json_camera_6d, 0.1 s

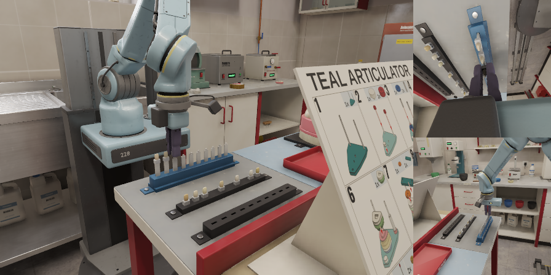R -67 26 574, -1 95 32, -61 -26 75, 7. Base. Camera 283, 1 -95 -32
{"arm": {"position": [-0.067, 0.026, 0.574], "rotation": [-0.793, 0.184, -0.581, -0.610, -0.258, 0.750], "gripper": 0.007}, "base": [0.000, 0.000, 0.000]}

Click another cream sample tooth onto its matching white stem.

{"arm": {"position": [-0.067, 0.027, 0.574], "rotation": [-0.792, 0.184, -0.582, -0.610, -0.258, 0.749], "gripper": 0.000}, "base": [0.000, 0.000, 0.000]}
